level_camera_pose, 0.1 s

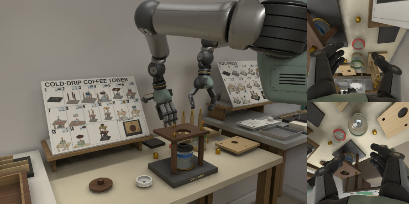R 227 239 1074, -8 97 -22, 100 7 -5, 64, tips 0 -42 145, 23 39 146, 0 39 147, -23 39 147. L 53 287 1026, 17 98 7, -40 0 92, 69, tips 0 44 145, 23 -42 147, 0 -43 147, -23 -43 147. Base. Camera 466, 0 20 98, 100 1 0
R557560519492597478600507495064t500500500i500500500m500500500r500500500 L513572506517598507460500592069t500500500i500500500m500500500r500500500 B500500500

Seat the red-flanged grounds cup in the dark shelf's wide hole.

R560560521490597478598505478064 L523577512516598507462500593070
